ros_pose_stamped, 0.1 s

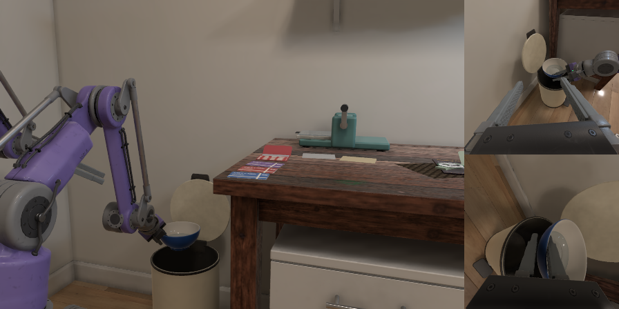R 592 -109 416, 75 10 -65, 61 -50 61, 17. L 532 89 639, 50 -72 -49, -82 -57 0, 80. Camera -520 -724 956, 94 30 -18, 31 -95 0
right_pose: {position: {x: 0.5923, y: -0.1090, z: 0.4165}, orientation: {x: 0.779, y: 0.470, z: 0.382, w: 0.164}}
right_gripper: {position: 0.0170}
left_pose: {position: {x: 0.5324, y: 0.0894, z: 0.6389}, orientation: {x: 0.764, y: -0.399, z: 0.450, w: 0.233}}
left_gripper: {position: 0.0800}

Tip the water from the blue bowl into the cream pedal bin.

right_pose: {position: {x: 0.5922, y: -0.1060, z: 0.4087}, orientation: {x: 0.777, y: 0.472, z: 0.381, w: 0.168}}
right_gripper: {position: 0.0000}
left_pose: {position: {x: 0.5322, y: 0.0895, z: 0.6390}, orientation: {x: 0.764, y: -0.399, z: 0.451, w: 0.233}}
